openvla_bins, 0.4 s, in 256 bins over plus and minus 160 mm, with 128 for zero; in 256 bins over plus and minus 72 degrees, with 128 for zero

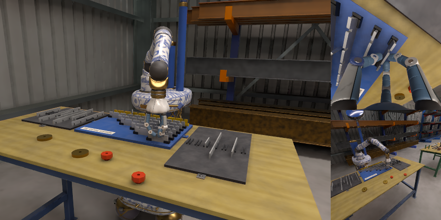R -32 95 921, -3 97 23, -39 20 -90, 14, tips 0 -18 146, 11 8 146, -11 8 146. Base. Camera 1207, 3 -97 -23

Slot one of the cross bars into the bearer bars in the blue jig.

129 108 123 128 128 128 29 128 129 128 129 128 128 128 127 129 128 128 128
